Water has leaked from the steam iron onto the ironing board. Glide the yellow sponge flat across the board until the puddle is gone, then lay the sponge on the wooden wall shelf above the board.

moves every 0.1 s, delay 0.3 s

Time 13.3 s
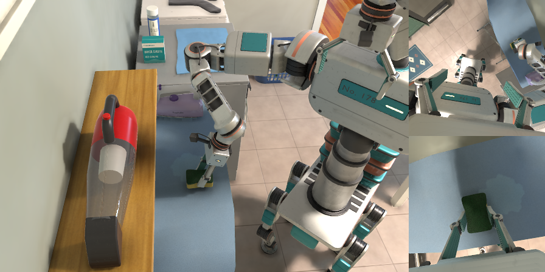C546 R499741437466594497491500600053e494673518 L587625418500600500423500564144e657593385

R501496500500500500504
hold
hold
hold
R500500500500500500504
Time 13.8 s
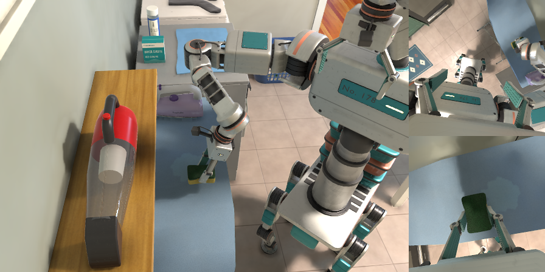C546 R500735436466594497491500600053e494670517 L587625418500600500423500564144e657593385

hold
hold
hold
R499491502
R497480504
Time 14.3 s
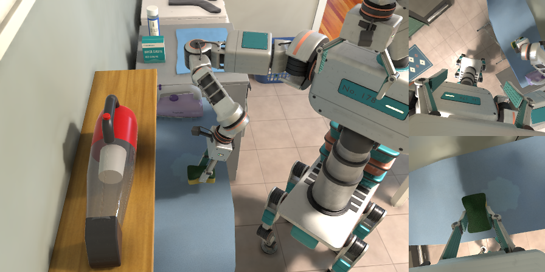C546 R500735436466594497491500600047e494670517 L587625418500600500423500564144e657593385

R495463508
R494450512
R493440514
R493435515
R493433516
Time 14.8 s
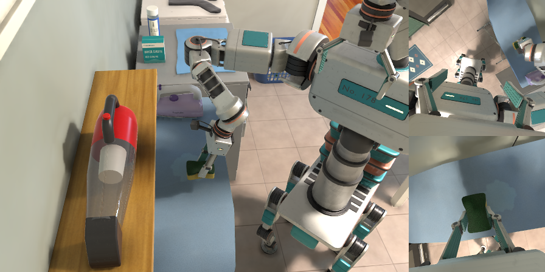C546 R498726438466594496491501600047e494666520 L587625418500600500423500564144e657593385

R493432516
R494432516
R494432516
R495432516
R495433516e512460510
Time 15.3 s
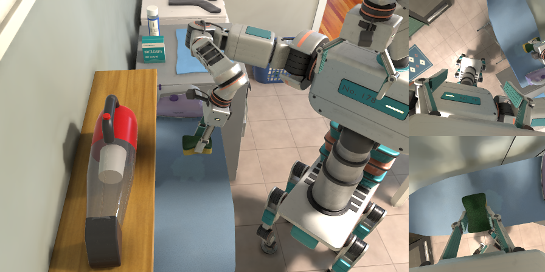C546 R495699444466594496491501600047e496654526 L587625418500600500423500564144e657593385

R495433515e515456510
R495432515e518453511
R493432516e520455511
R490433516e523454511
R481436515e523458508
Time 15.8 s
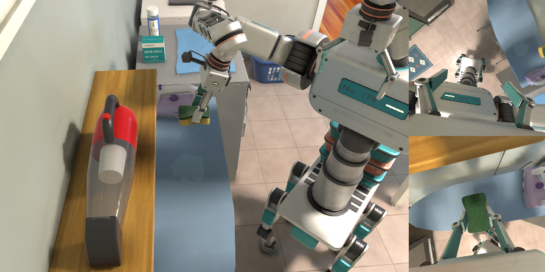C546 R493671450466594497491501600047e501638531 L587625418500600500423500564144e657593385

R471441514
R458453511
R446467508
R437482504
R433494501
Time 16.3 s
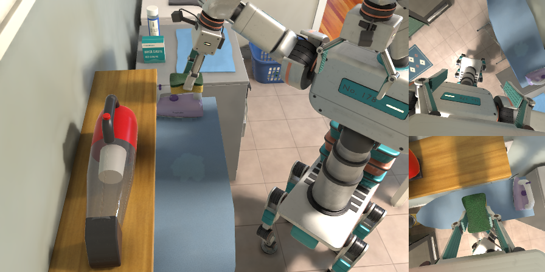C546 R485646456467594497491501600047e509622534 L587625418500600500423500564144e657593385

R433504499
R435512498
R444522498
R455530499
R471532499
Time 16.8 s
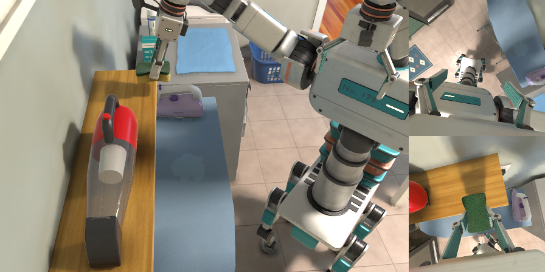C546 R459642457467594497491500600047e509621528 L587625418500600500423500564144e657593385

R483529499
R493519499
hold
hold
R500501500
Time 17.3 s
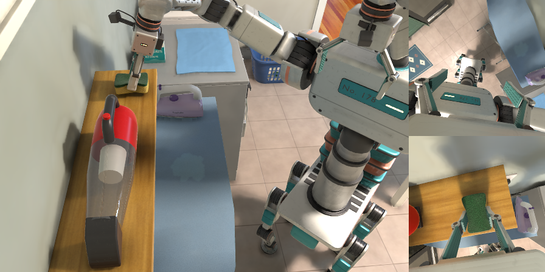C546 R446653457466594497491500600047e505627526 L587625418500600500423500564144e657593385

hold
hold
R500501500
R500502500500500500540
R500502500500500500540
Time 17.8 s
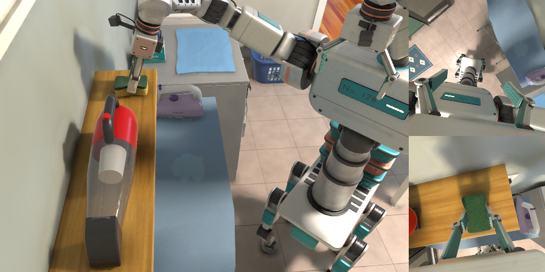C546 R446654457466594497491500600047e504628526 L587625418500600500423500564144e657593385

R500502500500500500540
hold
hold
hold
R500499500
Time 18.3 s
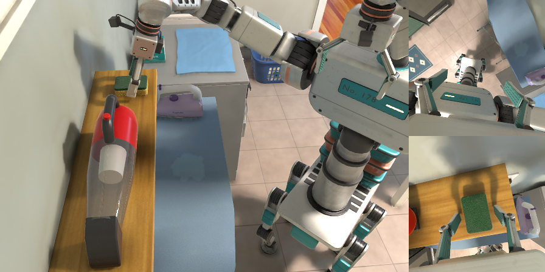C546 R446655457466594497491500600091e504628527 L587625418500600500423500564144e657593385

R501494500
R504487500500500500503
R511475501
R518465502500500500507
R526460503
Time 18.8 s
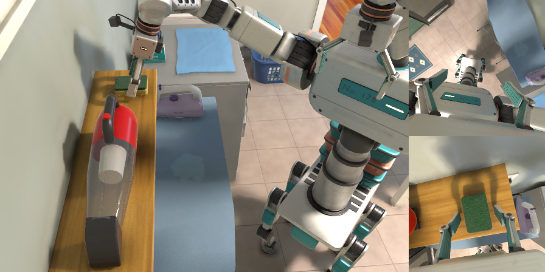C546 R447653457466594497491500600091e505628526 L587625418500600500423500564144e657593385

R533459503500500500506
R538463503
R540467503
R535475503
R526482503
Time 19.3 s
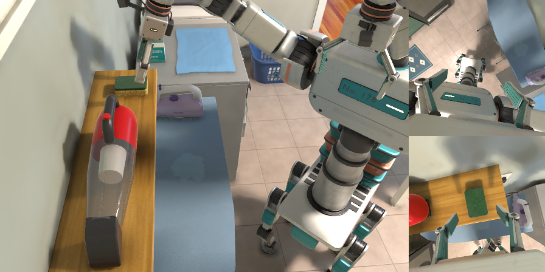C546 R457638458466594496491501600104e510619527 L587625418500600500423500564144e657593385

R515490502
R507495500501500499503
hold
hold
R500500500500500500500
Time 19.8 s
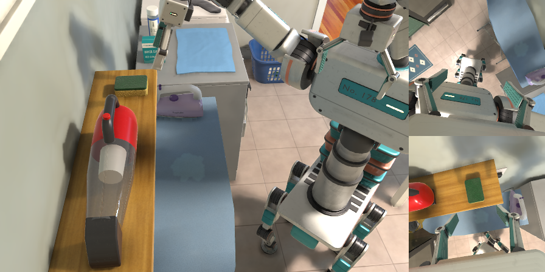C546 R467631459466594497491500600104e514614528 L587625418500600500423500564144e657593385

hold
hold
hold
hold
hold
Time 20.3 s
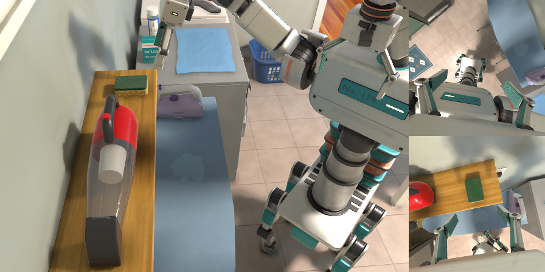C546 R467631458466594497491500600107e514614528 L587625418500600500423500564144e657593385

hold
hold
hold
hold
hold
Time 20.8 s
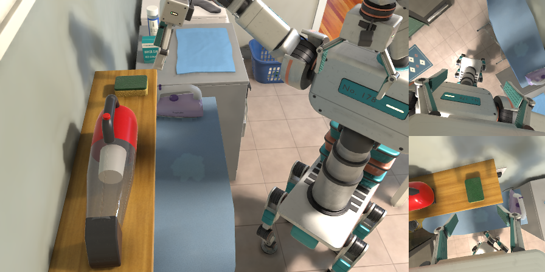C546 R467631458466594497491500600107e514614528 L587625418500600500423500564144e657593385

hold
hold
hold
hold
hold
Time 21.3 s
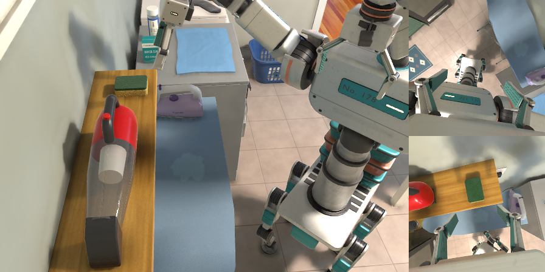C546 R467631458466594497491500600107e514614528 L587625418500600500423500564144e657593385

hold
hold
hold
hold
hold
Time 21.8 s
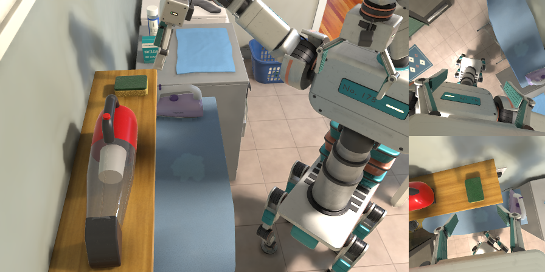C546 R467631458466594497491500600107e514614528 L587625418500600500423500564144e657593385

done
